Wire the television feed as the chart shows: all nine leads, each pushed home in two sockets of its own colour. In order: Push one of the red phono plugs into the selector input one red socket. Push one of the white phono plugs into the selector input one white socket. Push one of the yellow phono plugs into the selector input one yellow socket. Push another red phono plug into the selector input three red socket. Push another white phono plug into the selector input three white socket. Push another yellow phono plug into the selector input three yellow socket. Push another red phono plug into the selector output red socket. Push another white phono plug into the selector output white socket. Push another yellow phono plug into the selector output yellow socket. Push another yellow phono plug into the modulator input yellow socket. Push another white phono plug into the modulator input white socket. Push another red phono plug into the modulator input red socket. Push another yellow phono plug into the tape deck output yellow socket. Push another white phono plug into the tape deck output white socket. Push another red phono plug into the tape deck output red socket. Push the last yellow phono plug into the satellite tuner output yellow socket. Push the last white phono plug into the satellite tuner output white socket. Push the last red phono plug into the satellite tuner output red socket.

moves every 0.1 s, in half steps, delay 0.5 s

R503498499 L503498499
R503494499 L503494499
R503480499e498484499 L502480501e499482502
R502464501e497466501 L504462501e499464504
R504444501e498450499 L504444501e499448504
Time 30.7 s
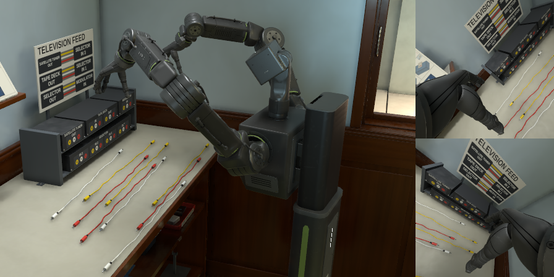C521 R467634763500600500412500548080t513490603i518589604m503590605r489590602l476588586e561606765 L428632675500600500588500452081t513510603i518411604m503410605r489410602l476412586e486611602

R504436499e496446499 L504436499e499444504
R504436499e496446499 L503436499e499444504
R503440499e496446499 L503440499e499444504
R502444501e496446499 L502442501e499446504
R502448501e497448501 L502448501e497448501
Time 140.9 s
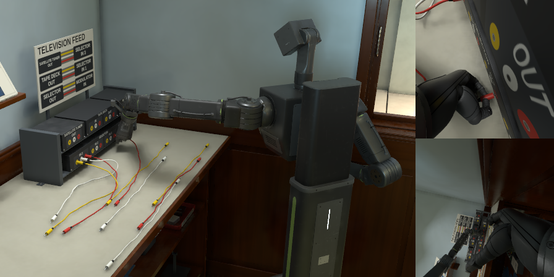C521 R592714784422450463449518584080t513489603i518589604m504590605r490590602l477587586e669713716 L411718801474564573515428568000t513471590i516454592m506463554r492465548l481465543e463657723

L505498497i500501500
L512498496502500507500m500500501r500500502
L521498494504500514500
L526498492505498516500e497486472
L527498490505498516500e496486473
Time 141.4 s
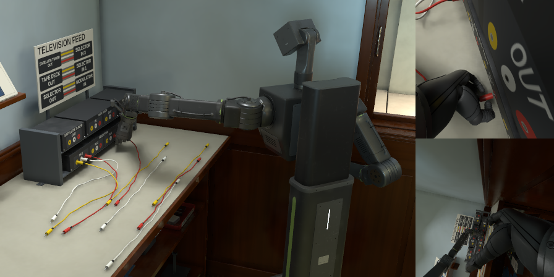C521 R592714784422450463449518584080t513489603i518589604m504590605r490590602l477587586e669713716 L411718801474564573515428568011t515477591i514443592m505464561r492466553l482467549e463657724

L519498494e498494480
L512500496503500505500e499498491
Le499502497
hold
hold
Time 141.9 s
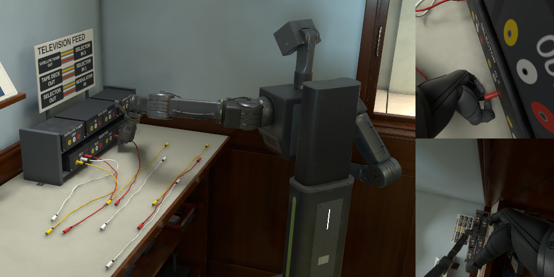C521 R592714784422450463449518584080t513489603i518589604m504590605r490590602l477587586e669713716 L414718801469560574519428567011t514477590i514444592m505464562r492466555l482467550e462656720

Lt500498500i500503500
Lt500495500i501505500
hold
Li501505500
Li500505500
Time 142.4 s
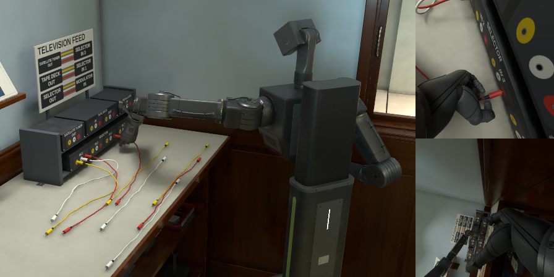C521 R592714784422450463449518584080t513489603i518589604m504590605r490590602l477587586e669713716 L415719800467558574521428566011t514477590i514444592m505464562r492466555l482467550e462655718

Lt500499500i500505500
Lt500499500i500505500
Lt500497500i501505500
Lt500496500i501505499
Lt500496500i500501499
Lt501492496i501508495m500500499l500500499
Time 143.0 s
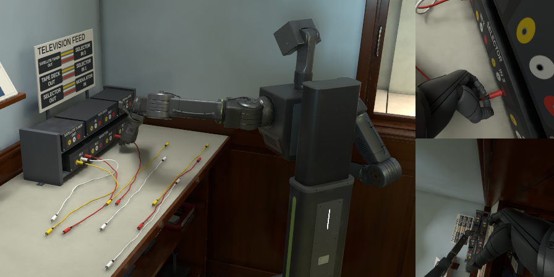C521 R592714784422450463449518584080t513489603i518589604m504590605r490590602l477587586e669713716 L415719800467558574521428566003t515472590i515450592m505464562r492466555l482467550e462655718

Lt502485491i503515489m500500497r500500498l500500498
Lt503480485i505520483
L497496501i505520484m500500497r500500498l501500498
L491496503m500500497r500500498l501500498
L489496502t503481487i505519485r500500498
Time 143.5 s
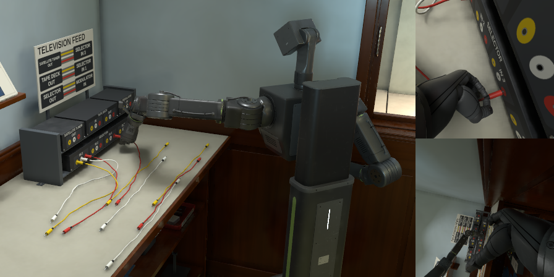C521 R592714784422450463449518584080t513489603i518589604m504590605r490590602l477587586e669713716 L415719800467558574521428566000t514470591i516455592m505464562r492466555l482467550e462655718

L484496503t503480485i505521483m500500497r500500498l500500498
L484498503t504480486r500500498l500500498
L482498504m500500497r500500498
L482498504r500500498l500500498
L484498503
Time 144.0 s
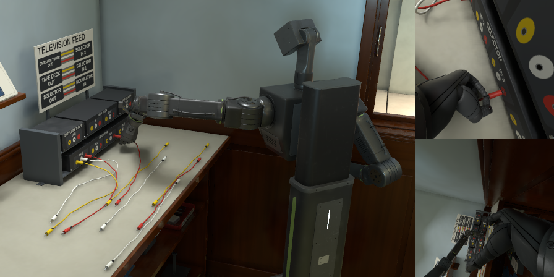C521 R592714784422450463449518584080t513489603i518589604m504590605r490590602l477587586e669713716 L415719800467558574521428566000t514469591i516455592m505464558r492466553l483467547e462655718

Lm500499499r499499498
L487498502
L494498500
L500500500m500499499r500499499l500499500
Lt503486491i504515488m500500501r500500501l500500501
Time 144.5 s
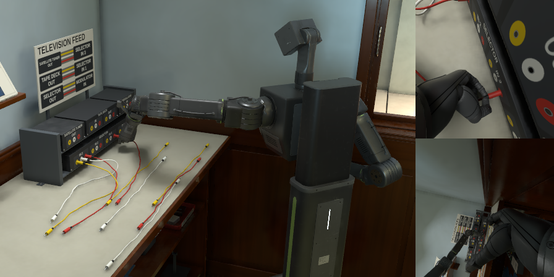C521 R592714784422450463449518584080t513489603i518589604m504590605r490590602l477587586e669713716 L414718800468559574521428566000t513468590i516455593m505464554r492466550l482467545e462656719

L500500500t502498497i501501496m500502504l500500503
Lt501507501i499491499m500502507r500501505l500501506
Lt501509501i499489499m500500507
L501498498t500510503i498488501m500499505
Lt500505500i499495500m500499503r500500502
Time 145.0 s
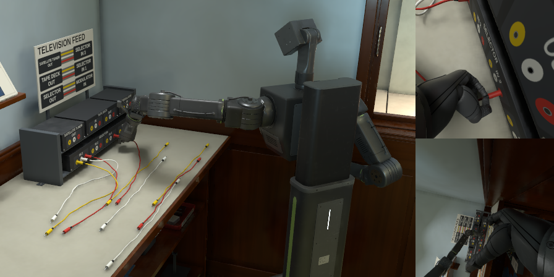C521 R592714784422450463449518584080t513489603i518589604m504590605r490590602l477587586e669713716 L414718800467558574522428566000t514468590i516455593m505463553r491465548l482466544e462656719

Lt500501499i500499500r500500502
Lt500499499i500502500
Lr500500502
hold
hold
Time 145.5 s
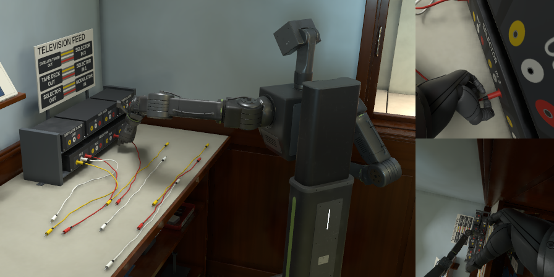C521 R592714784422450463449518584080t513489603i518589604m504590605r490590602l477587586e668713716 L413719801467558574522428566009t515476591i515445591m505464561r492466553l482467549e462656719

L506486487
L510472476499502502500
L524452462495510503500
L536436457490520505500
L553424467485532506500
L566418484482538509500
L575418509480542510500
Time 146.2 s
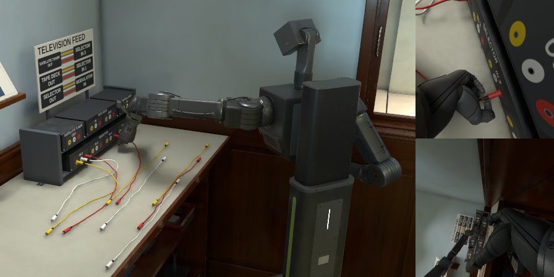C521 R592714784422450463449518584080t513489603i518589604m504590605r490590602l477587586e669713716 L413718800467558574521428566011t514477591i514445592m505463562r492466556l482467550e462656718

L579420529482544511500
L580424544481546513500
L581426553483546513500e505456535
L580428557482546515500e509444543
L579428559484546516500e514432547
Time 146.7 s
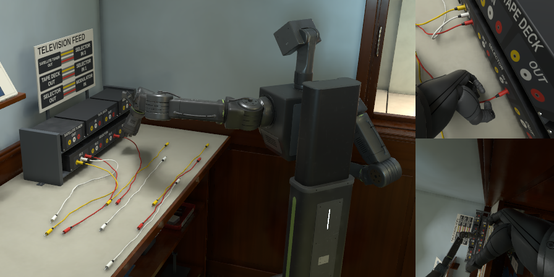C521 R592714784422450463449518584080t513489603i518589604m504590605r490590602l477587586e669713716 L421706793476562574534433567011t514477591i514445592m505463562r492466556l482467550e462652707

L577428560486544516500e517434550
L577430560486544516500e523430550
L576432562487544519500e525436551
L574432561489544520500
L571436558492542518500e526450547
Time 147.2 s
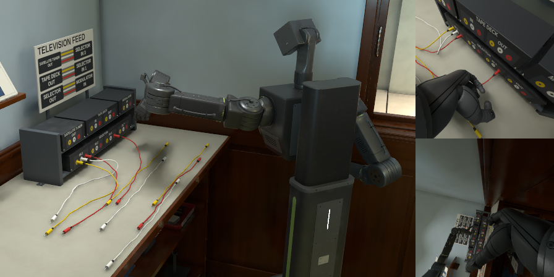C521 R592714784422450463449518584080t513489603i518589604m504590605r490590602l477587586e669713716 L438691801493570571559446560011t514477591i514445592m505463562r492466556l482467550e463645711

L564442553492538516500e530448542
L555452544496530513500e528454535
L543460536496524511500
L528474522
hold
